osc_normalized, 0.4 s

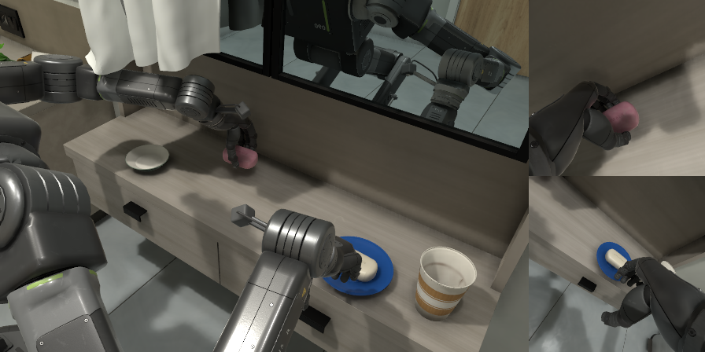R 422 -456 101, 0 0 -100, 100 0 0, 66, tips 15 6 124, 21 87 125, 4 87 125, -13 87 121, -27 90 109. L 686 -97 56, 1 -17 -98, -99 -10 0, 50, tips 16 -14 124, 21 -78 125, 4 -79 125, -13 -78 121, -28 -90 109. Camera -18 -652 688, 65 45 -61, 59 -81 2

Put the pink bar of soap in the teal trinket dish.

[0.000, 0.000, 0.000, 0.000, 0.000, 0.000, -0.37, 0.000, 0.000, 0.000, 0.000, 0.000, 0.000, 0.000, 0.000, 0.000, 0.000, 0.000, 0.000, 0.000, 0.000, 0.000, -0.261, 0.491, 0.003, -0.002, -0.001, 0.356, 0.27, 0.000, 0.000, 0.000, 0.000, 0.000, 0.000, 0.000, 0.000, 0.000, 0.000, 0.000, 0.000, 0.000, 0.000, 0.000]
